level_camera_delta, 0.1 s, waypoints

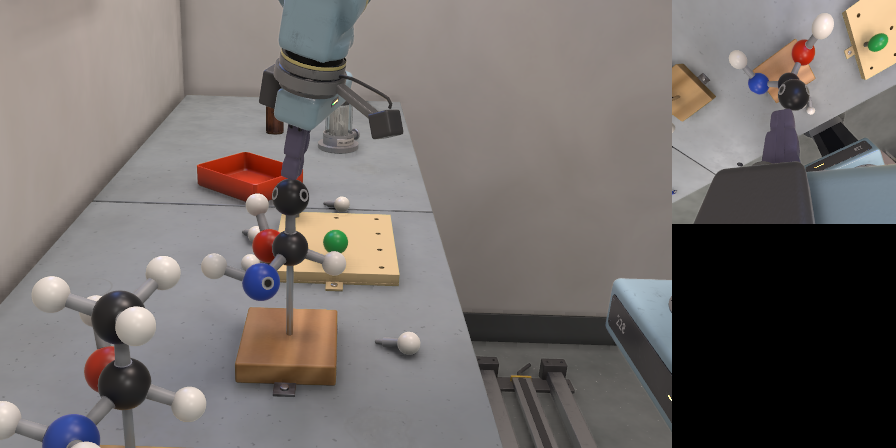R -37 237 750, -16 97 17, 36 -11 93, 0. Base. Camera 475, 1 37 93, 100 -3 0

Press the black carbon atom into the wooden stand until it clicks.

R496500516483501484500 B500500500
